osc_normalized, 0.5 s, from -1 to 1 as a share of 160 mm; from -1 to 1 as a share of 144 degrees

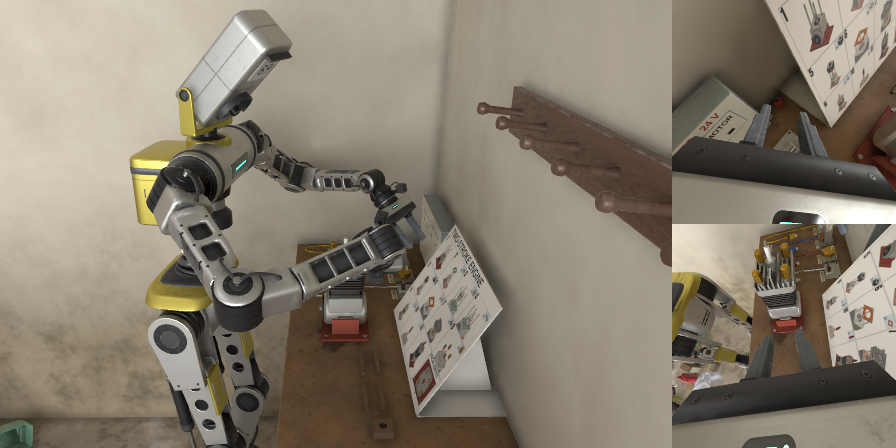R 418 -111 254, -25 70 -67, 95 31 -3, 31. L 524 244 184, 64 -36 -68, -70 -63 -33, 37. Base. Camera 522 -1214 830, -14 91 -38, 99 15 1

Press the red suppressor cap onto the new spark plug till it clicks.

[0.018, -0.046, -0.015, 0.014, -0.002, 0.008, 0.44, 0.148, -0.030, -0.544, -0.143, -0.031, 0.170, 0.32, 0.000, 0.000, 0.000]
